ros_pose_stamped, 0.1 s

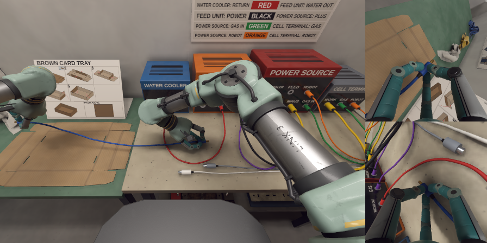R 494 -70 36, 5 -72 -69, -5 69 -72, 10, tips 0 -11 144, 13 6 146, -13 6 146. L 515 599 127, 0 71 -70, 0 70 71, 10, tips 0 10 145, 13 -6 146, -13 -6 146. Base. Head 0 45. Camera 108 3 529, 71 0 -71, 0 -100 0
right_pose: {position: {x: 0.4937, y: -0.0695, z: 0.0361}, orientation: {x: -0.031, y: 0.920, z: -0.391, w: 0.014}}
right_gripper: {position: 0.0101}
right_thumb: {thumb_x: 0.0000, thumb_y: -0.0108, thumb_z: 0.1445}
right_index: {index_x: 0.0130, index_y: 0.0057, index_z: 0.1459}
right_middle: {middle_x: -0.0127, middle_y: 0.0063, middle_z: 0.1455}
left_pose: {position: {x: 0.5148, y: 0.5994, z: 0.1272}, orientation: {x: 0.001, y: 0.922, z: 0.387, w: 0.001}}
left_gripper: {position: 0.0096}
left_thumb: {thumb_x: 0.0000, thumb_y: 0.0101, thumb_z: 0.1446}
left_index: {index_x: 0.0127, index_y: -0.0061, index_z: 0.1459}
left_middle: {middle_x: -0.0128, middle_y: -0.0060, middle_z: 0.1459}
base: {forward: 0.0000, left: 0.0000, turn_left: 0.000}
head: {pan: -0.001, tilt: 0.780}

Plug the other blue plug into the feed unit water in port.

right_pose: {position: {x: 0.4932, y: -0.0684, z: 0.0577}, orientation: {x: -0.039, y: 0.919, z: -0.391, w: 0.017}}
right_gripper: {position: 0.0000}
right_thumb: {thumb_x: 0.0000, thumb_y: -0.0110, thumb_z: 0.1446}
right_index: {index_x: -0.0010, index_y: 0.0047, index_z: 0.1399}
right_middle: {middle_x: 0.0002, middle_y: 0.0041, middle_z: 0.1395}
left_pose: {position: {x: 0.5144, y: 0.5987, z: 0.1271}, orientation: {x: 0.005, y: 0.922, z: 0.386, w: 0.002}}
left_gripper: {position: 0.0000}
left_thumb: {thumb_x: 0.0000, thumb_y: 0.0096, thumb_z: 0.1445}
left_index: {index_x: -0.0013, index_y: -0.0037, index_z: 0.1390}
left_middle: {middle_x: 0.0021, middle_y: -0.0039, middle_z: 0.1390}
base: {forward: 0.0000, left: 0.0001, turn_left: 0.000}
